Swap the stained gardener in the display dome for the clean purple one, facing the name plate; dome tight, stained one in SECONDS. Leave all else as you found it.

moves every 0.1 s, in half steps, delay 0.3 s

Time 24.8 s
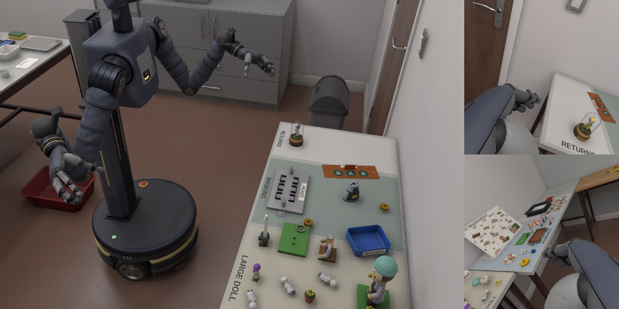C538 R406683453586546478479493402096t515488623i521606624m504606625r487607622l472604602e366734527 L529699643523556420403504474096t515512623i521394624m504394625r487393622l472396602e449739691

hold
R500496500 L500496500
R500484500e500486500 L500486500e500486500
R500470500e501470502 L500470500e497470500
R498458501e500458500 L498458501e500458500
R498450501e498454494 L498450501e508454501
R500450500e497454492 L500450500e508456501
R500458500e499458498 L502458499e503458500
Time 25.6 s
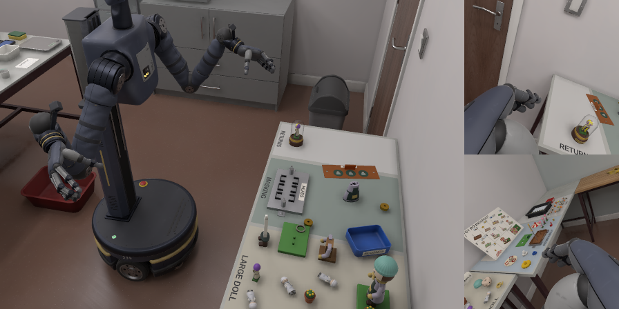C538 R406678453586546478479493402096t515488623i521606624m504606625r487607622l472604602e366730527 L529694643523556420403504474096t515512623i521394624m504394625r487393622l472396602e450736691

R500462500e501462502 L500462500e497460500
R500460500e500460500 L500460500e500460500
R500460500e500460500 L500460500e500460500
R500460500e500460500 L500460500e500460500
R500462500e501462502 L500462500e497462500
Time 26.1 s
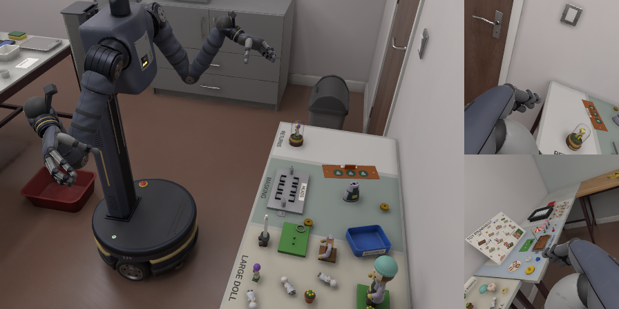C538 R406666453586546478479493403096t515488623i521606624m504606625r487607622l472604602e365718526 L529681643523556420403504474096t515512623i521394624m504394625r487393622l472396602e451724691

R500462500e501462502 L500462500e499462498
R500464500e501464504 L500464500e497462500
R500474500e503468510 L500472500e488466501
R500488500e503484510 Le490482500
hold
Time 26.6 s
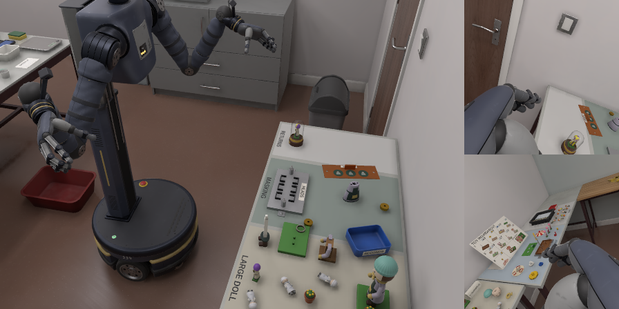C538 R406654453586546478479493403096t515488623i521606624m504606625r487607622l472604602e365705526 L529669643523556420403504474096t515512623i521394624m504394625r487393622l472396602e450710691

hold
hold
hold
L500498503
B505500499
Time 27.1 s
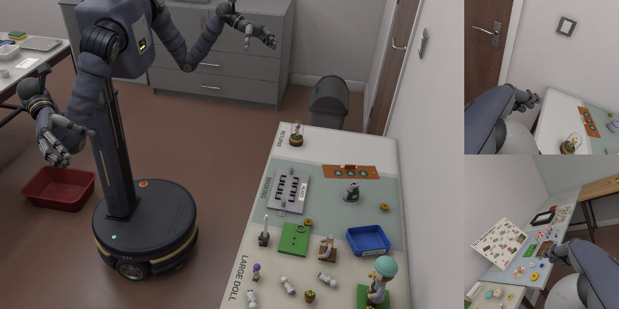C538 R406652453586546478479493403096t515488623i521606624m504606625r487607622l472604602e366703527 L529668643523556420403504474096t515512623i521394624m504394625r487393622l472396602e449708691

B515500497
B528500495
B540500492
B549500490
B556499489
B560499488
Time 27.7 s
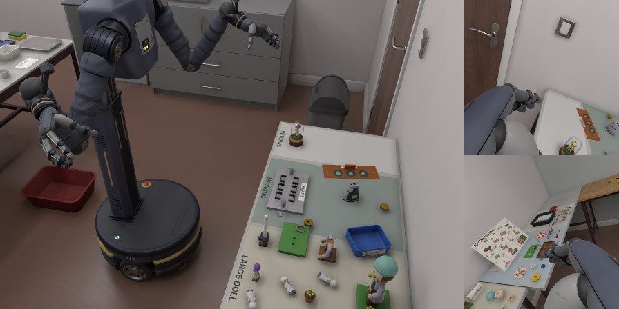C538 R410652452586546477478493403096t515488623i521606624m504606625r487607622l472604602e371703526 L534667641523556420403504475096t515512623i521394624m504394625r487393622l472396602e456708689

B562499489
B561499490
B557500490
B551500492
B542500492
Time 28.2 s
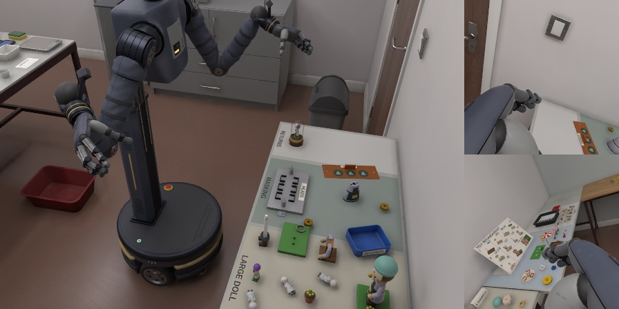C538 R437652444585546473474493404096t515488623i521606624m504606625r487607622l472604602e403703519 L570668627519556419402504480096t515512623i521394624m504394625r487393622l472396602e496708677

B531500493
L493496501 B519500496
hold
hold
hold
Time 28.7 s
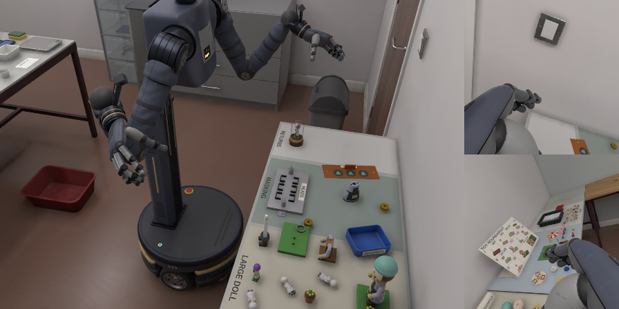C538 R456652437584547471471493405096t515488623i521606624m504606625r487607622l472604602e421703514 L594668617516556419402503482096t515512623i521394624m504394625r487393622l472396602e518708670

hold
hold
hold
hold
hold
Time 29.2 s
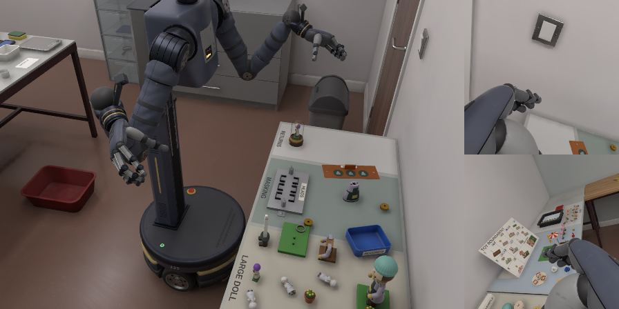C538 R455652437584546471471493405096t515488623i521606624m504606625r487607622l472604602e421703514 L593668616517556419402504482096t515512623i521394624m504394625r487393622l472396602e518708670

hold
Rr500498500
Ri501500500m501500500r500475500l501490505
Ri502500500m502500500r501445484l504460505
Ri502500500r502441458l507438483
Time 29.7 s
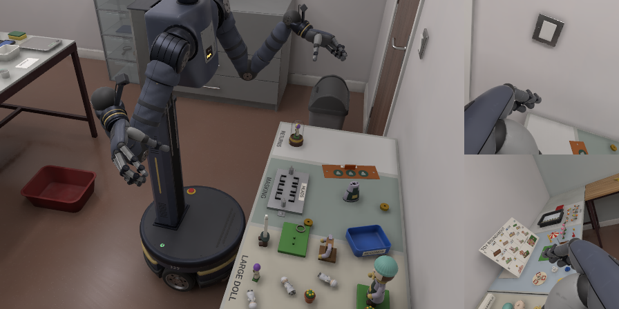C538 R455652437584546471471493405096t515488623i521606624m504606625r487607622l472604602e421703514 L594668616517556419402504482096t515512623i521394624m504394625r487393622l472396602e518708670

Rr502463446l506449456
Rr501488463l503476456
Rr501499485l500498474
Rr500501497l500500494
Rr500500498l501500498
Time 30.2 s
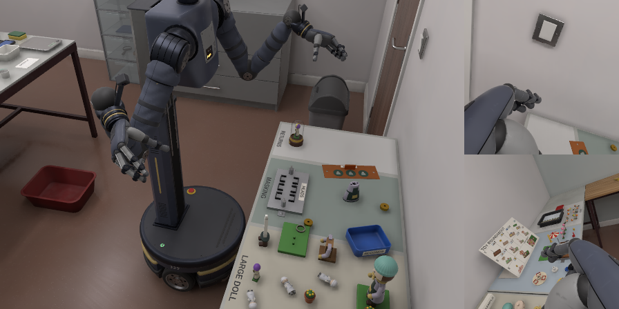C538 R455652437584546471471493405096t515488623i523606624m506606625r489540574l479538576e421703514 L594668616517556419402504482096t515512623i521394624m504394625r487393622l472396602e518708670

Rr500500499l501500498 Lr500503501
Li501500500m501500500r500525500l501510505
Li502500500m502500500r501555484l504540505
Li502500500r502558458l507562483
Lr502537446l506551456
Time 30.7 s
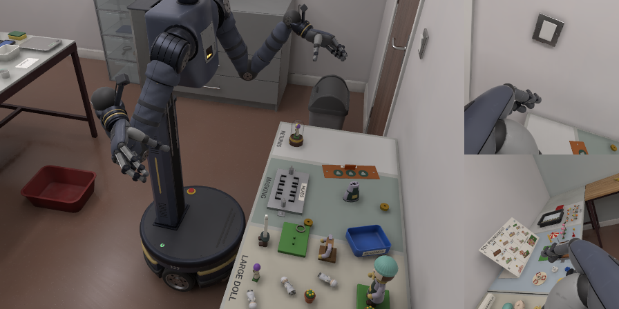C538 R455652437584546471471493405096t515488623i523606624m506606625r490540566l479538561e421703514 L594668616517556419402504482096t515512623i521394624m504394625r487395622l472396602e518708670

Lr501512463l503524456
Ll500502474
Lr501500496l500500494
R506504500500498500500t500505501i500492501m500495500 L500500500500504500500t500495501i500508501m500505500l500499497
R528516504501486501500t500512501i500486501m500488500 L496502496506518500500t500488501i500515501m500512500
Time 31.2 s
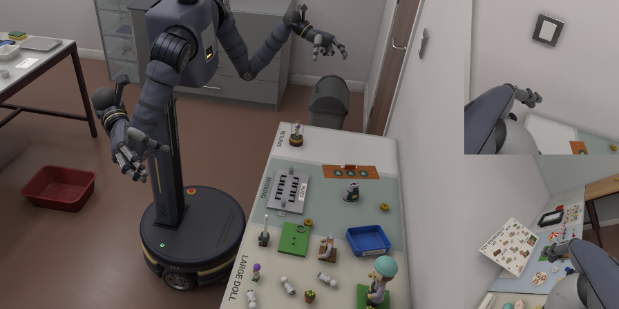C538 R455652437584546471471493405096t515488623i523606624m506606625r490540566l479539560e421703514 L594668616517556419402504482096t515512623i523394624m506394625r489460568l478462563e518708670

R555528510501476504500t500512501m500488500 L495504491508532500500t500488501i501514501m500512500
R576536515501468504500t500506500i501496500m500495500 L494506487513546499500t500487500i501511500m500512500
R590540522501464504500t500504500i501499500m500495500 L494508484516554499500t500494500i500504500m500510500
R595540525500464503500t500506501i500496500r500500499l500501499 L492508483516558499500t500494500i500504500m500505500
R593538529498466504500t500502500i500499500r501500500l500501500 L490506482514558495500t500498500i499500500m501500500
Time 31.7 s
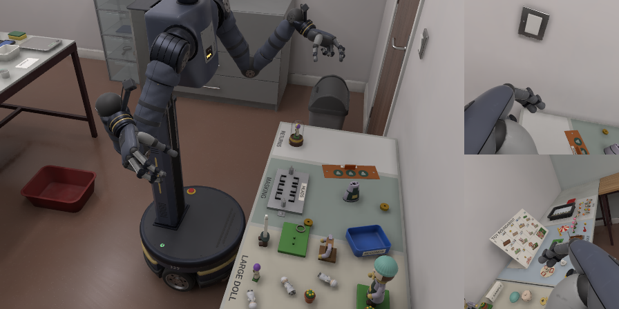C538 R464657439586548482483493402079t515499624i523592625m506595625r490540566l479539560e422704515 L592669615502560420400504500078t515500624i524410626m506406625r490460566l478461560e521706673

R593534534498470504500r500500501 L488506481515558492500t500491500i500504500m500502500r500500499l501500499e545466497
R593534540501472504500r500500501 L487508480515558492500t500499500i500499500m500501500r499500500
R591532544500472503500 L488508478513558491500t500492500i500504500m500505500r500500499l500500499
R590530548500472503500 L488508478512558489500t500502500i500499500m500501500r500500501
R586528554500474503500 L488506478511558488500e547454495
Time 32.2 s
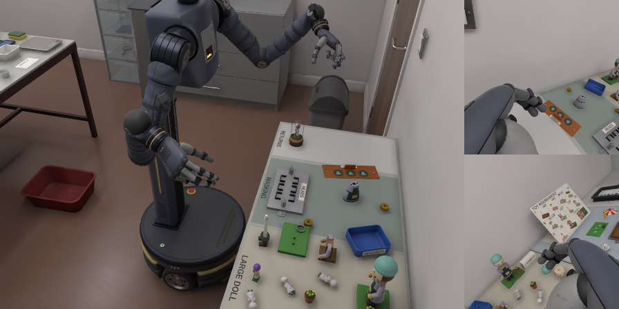C538 R490667449585551510516493401073t515503624i524591625m506591625r490540566l479539560e427706517 L588671611465571440416504554061t515490624i523415626m506413625r490460566l479461560e533697678

R582526558498476504500 L489506475509558486500i500499500e546446507
R579526563498478504500 L490508477508558485500l501500500e543446499
R577526568500478503500 L488508478506558486500e540446494
R576524572499478501500 L484508477505558485500e538442495
R570524574499478501500 L484508477501556483500e534446490
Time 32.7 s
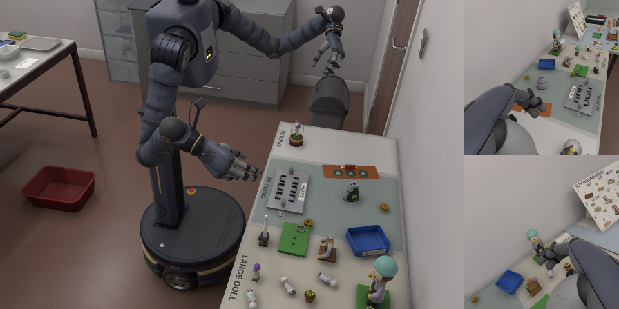C538 R516677466577555532542494409074t515502624i524591625m506591625r490540567l479539560e434709518 L584674605448583477464503593062t515491624i524415626m506415625r490460567l479461559e549681676

R564524580499478501500 L484508479499556484500e529450482
R559524584499478501500 L481508479499558484500e528448480
R556524586500478503500 L480508481498558483500e525448483
R551526589500478503500 L478508482495558483500e524450479
R545526591497478503500 L478508482492558485500e518458475
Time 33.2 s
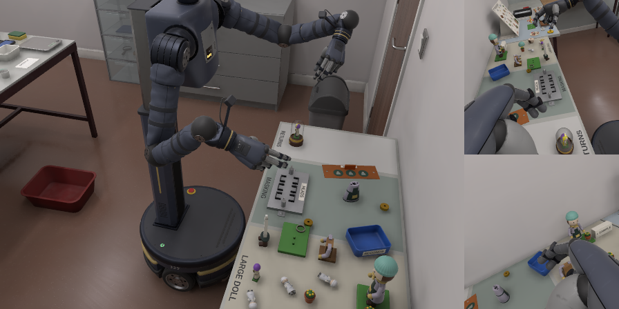C538 R535684488568557547560493421074t515502624i524591625m506591625r490540567l479539560e441712523 L579677600457590507520502598062t515492624i524415626m506415625r490460567l479461559e558666672

R539526594497478503500 L478508482491558487500e515458475
R533524597499476501500 L478508485491558487500e514456477
R529526598499476501500e497502508 L478508485489558488500e511460476
R522530599497476503500e488498495 L478510485486558491500e510464475
R516532599497474503500 L478508485486558491500e508460476
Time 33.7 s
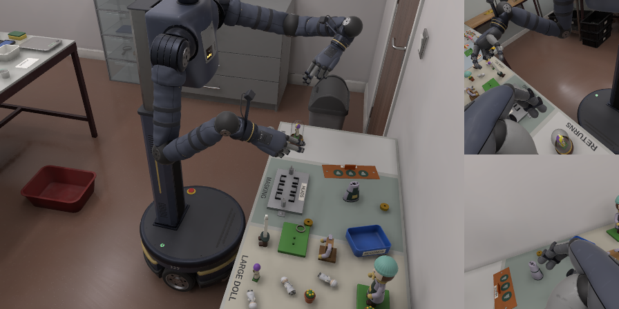C538 R546690512556559558575494434074t515502624i524591625m506591625r490540567l479539560e444714528 L575679596476595518565502576062t515492624i524415626m506415625r490460567l479461559e562656666

R509532600499472501500 L477508486485558492500e507462478
R505534601499470501500 L478510488483558493500e505468476
R501538599497468503500 L479510489483558496500e504470475
R498544593496468501500e499500501 L479510489485558498500e503474476
R500554586496472501500e495496480 L479522489485556498500e501480477
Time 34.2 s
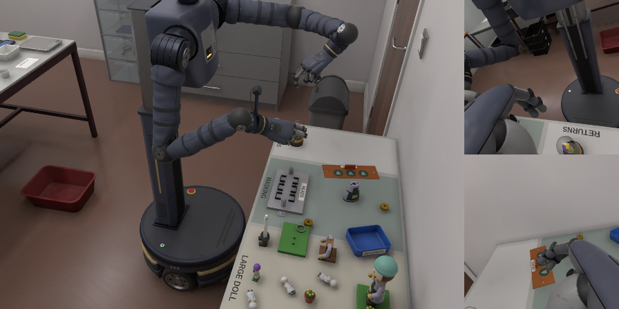C538 R551700543536562570591494458074t515502624i524591625m506591625r490540567l479539560e444715532 L569682591496599512597501523062t515492624i524415626m506415625r490460567l479461559e565643658

R506564575499476501500e499496484 L482536489486548499500e501498480
R519568553499486501500 L490552492491530502500e498516486
R527568535 L497562500
R526558523500500500500e507502505 L501558501
R520544517e507500496 L500546500499500499500
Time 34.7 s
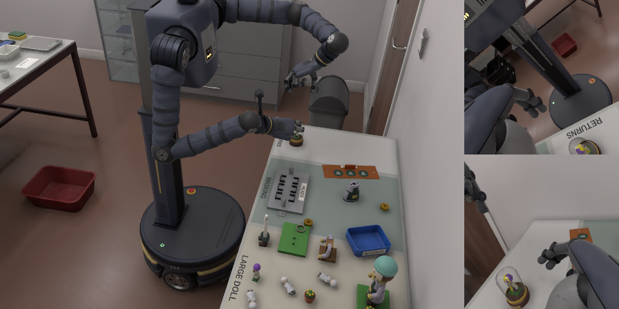C538 R552716565518564575598495481074t515502624i524591625m506591625r490540567l479539560e444715532 L564691588500600500597500478062t515492624i524415626m506415625r490460567l479461559e566641653

R510524508 L499526499
hold
hold
hold
R512516513e508502500 L503522500
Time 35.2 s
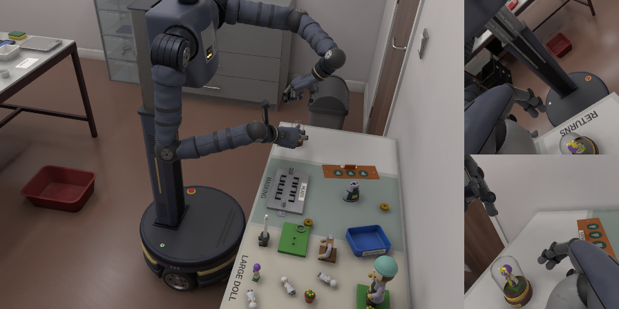C538 R556726569518564575598495481074t515502624i524591625m506591625r490540567l479539560e446715533 L564701588500600500597500477062t515492624i524415626m506415625r490460567l479461559e565646652

R524536527e519500494 L504548499
R532548538e526500496 L504564496
R533550543e531500496 L504568496
R526546541e527502506 L503562497
R517538536e521502505 L501550499
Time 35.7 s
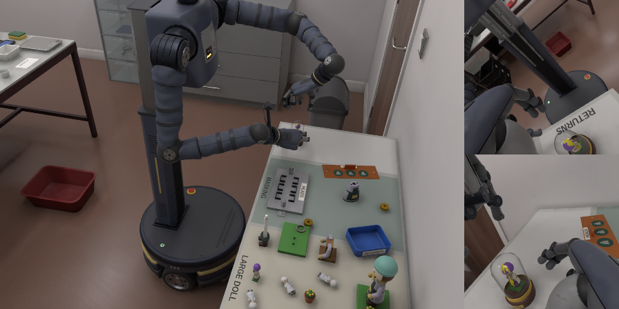C538 R559731573518564575598495481074t515502624i524591625m506591625r490540567l479539560e448715532 L565708588500600500597500477062t515492624i524415626m506415625r490460567l479461559e565648652

R510526532e514500498 L500536500500500500500
R505520523e510500499 L500530500
R505518520e507500505 L500526500
R503516519e507500505 L500522500
R502508511e504500502 L500514500
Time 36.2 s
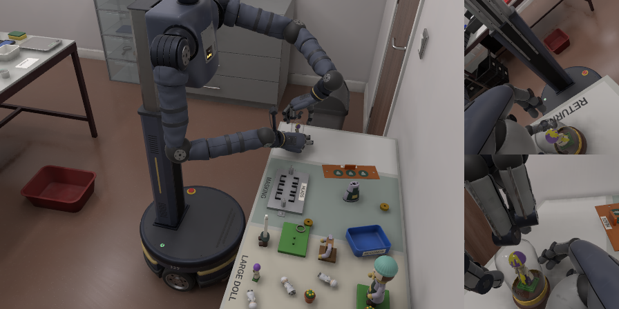C538 R565742584518564575598495481074t515502624i524591625m506591625r490540567l479539560e455716532 L566722587500600500597500477062t515492624i524415626m506415625r490460567l479461559e563656648

R498506504m500501500
hold
hold
hold
Rt500505500i500496500m499496501 Lt500496500i500503500m500504500
Ri500495500m499495501 Lt500495500i500504500m500505500
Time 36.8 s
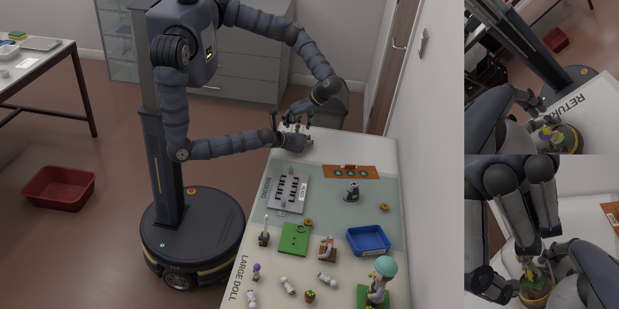C538 R566744587519564575598494480074t515502624i524591625m507591625r490540567l479539560e456716533 L566726587500600500597500477062t515492624i524415626m506415625r490460567l479461559e562658647

Rt500505500 Lt500495500i500504500m500505500
Rt500505500i500495500m499495500 Lt500496500i500505500m500505500
Rt500505500i500495500m499495500 Lt500496500i500505500m500505500
Rt500505500i500495500 Lt500496500i500505500m500505500
Rt500499500i500495500m499495500 Lt500501500i500506500m500505500
Ri500495500 Li500506500m501500500
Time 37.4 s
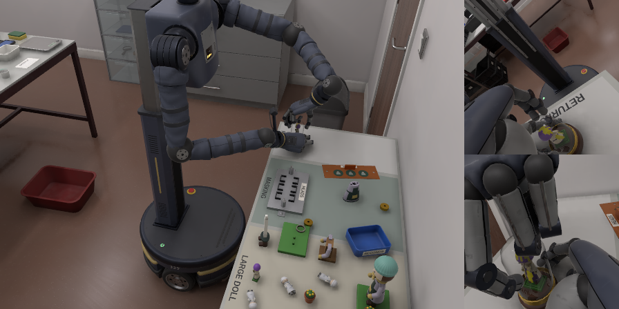C538 R566744587519564575598494480062t515509624i524584625m507589625r490540567l479539560e456716533 L566726587500600500597500477049t515486624i523422626m506422625r490460567l479461559e562658647

Ri500495500m499495500 Lt500499500i500501500m500501500
Ri500499500m499495500 Lt501484498i500505499m500506498r500500498l500500499
Ri500501500m499495500 Lt502471494i499511497m499513496r500500497l500500497
Ri500501500m499495500 Lt503464490i498517495m499517494
Rm499495500 Lt503466491i498517496r500500497l501500497
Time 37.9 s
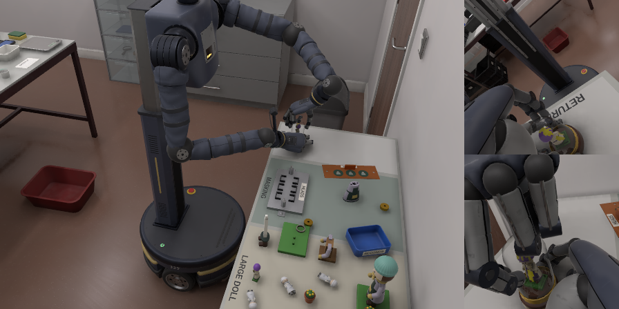C538 R566744587519564575598494480059t515509624i524578626m507587625r490540567l479539560e456716533 L566726587500600500597500477047t515487625i524425626m506424626r490460567l479461559e562658647

Rm499495500 Lt503465490i498518496m500518494r500500497
Rm499495500 Lr500500497l501499498
Rm499495500 Lr500500497l500500498
Rm499495500
Rm499494500 Lt502465490r500500497l500500498
